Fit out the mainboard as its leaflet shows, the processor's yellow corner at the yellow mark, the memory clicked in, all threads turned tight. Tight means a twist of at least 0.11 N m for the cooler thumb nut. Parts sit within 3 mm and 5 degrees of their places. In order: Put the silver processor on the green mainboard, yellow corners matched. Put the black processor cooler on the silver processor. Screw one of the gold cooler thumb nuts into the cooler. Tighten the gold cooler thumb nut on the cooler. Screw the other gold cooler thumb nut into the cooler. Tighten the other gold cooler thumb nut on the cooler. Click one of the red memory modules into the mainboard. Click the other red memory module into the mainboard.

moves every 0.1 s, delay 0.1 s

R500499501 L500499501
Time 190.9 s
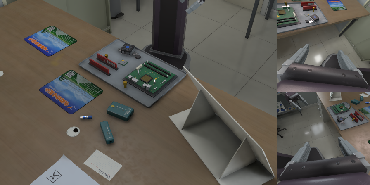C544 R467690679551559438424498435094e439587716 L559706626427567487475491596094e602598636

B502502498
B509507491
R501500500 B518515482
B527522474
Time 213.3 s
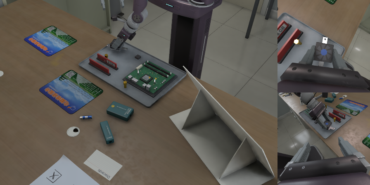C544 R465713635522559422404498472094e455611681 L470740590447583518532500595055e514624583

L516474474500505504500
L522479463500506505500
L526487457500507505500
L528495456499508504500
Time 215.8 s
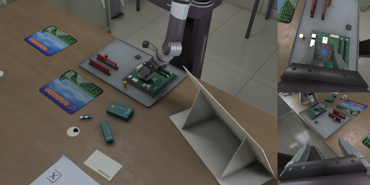C544 R465713635522559422404498472094e455611681 L508735528457582536564500577055e548627537

L500500501
hold
L501499500
hold
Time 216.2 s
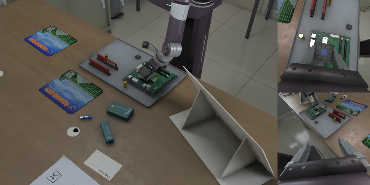C544 R465713635522559422404498472094e455611681 L508735528457582536564500577055e548627537

hold
L501501501
L501503501
L501503501
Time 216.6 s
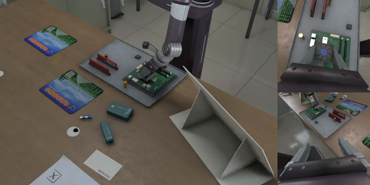C544 R465713635522559422404498472094e455611681 L508735528457582536564500577055e548627537

L500503500
L500503500
L501503500
hold
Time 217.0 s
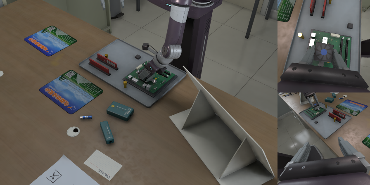C544 R465713635522559422404498472094e455611681 L508738528457582537564500577055e548629537

hold
L501499500
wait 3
L500499501500500500513
hold
hold
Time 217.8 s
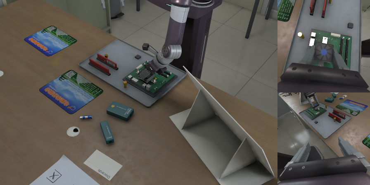C544 R465713635522559422404498472094e455611681 L508738528457582536564500577055e548629537

hold
L501499500
L501494500
L501487501
L501480501
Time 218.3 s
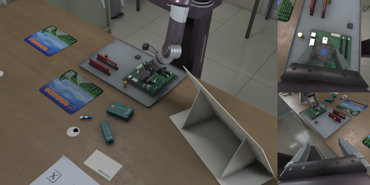C544 R465713635522559422404498472094e455611681 L508737528457582536564500577068e548628537

L500476501
L494482498499502496500
L486491495499503490493
L478498492496504485500
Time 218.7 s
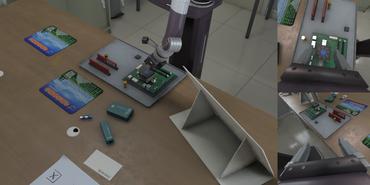C544 R465713635522559422404498472094e455611681 L508729528457583536564500577068e548622540

L472500489492504481490
L469501487488503481500
L468502486485501483491
L470508485482500486500
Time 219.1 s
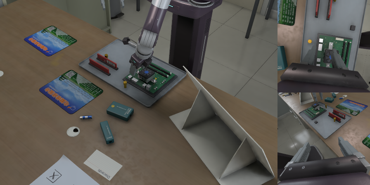C544 R465713635522559422404498472094e455610681 L496729524483594529567489573051e535624545

L473515486480499489500
L481519490484498494500
L491519495489499498500
L499512498
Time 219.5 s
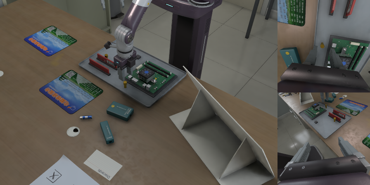C544 R465713635522559422404498472094e455610681 L485734518500600505565497576042e523631551

L502505500498500500500
hold
hold
L501499501500500500485
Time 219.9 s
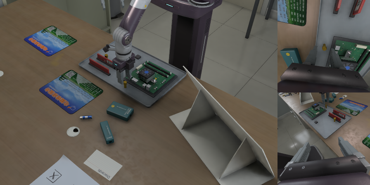C544 R465713635522559422404498472094e455610681 L484738517500600500565500576042e522633551

hold
hold
hold
hold
L502500501500496500500
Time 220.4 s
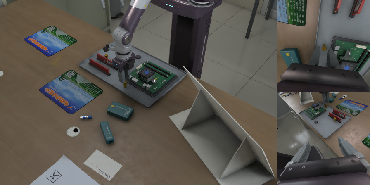C544 R465713635522559422404498472094e455611681 L484738518500600500565500576027e522632551

L502500502500491500500
L502500502500488500500
L501500501500488501500
L501503500500492501500
